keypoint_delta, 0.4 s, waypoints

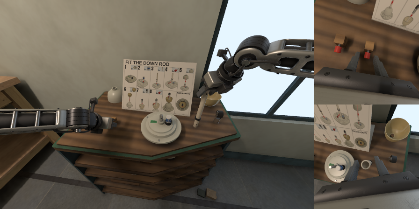R 204 247 393, -13 87 48, 97 0 26, 46. L -237 419 372, 8 80 59, 99 0 -12, 40. Base. Head 3 38. Camera 465, 0 62 79, 100 0 0

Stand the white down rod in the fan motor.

R500499500539500510462500489 L500500500461499504540499494 B500500500 E500500
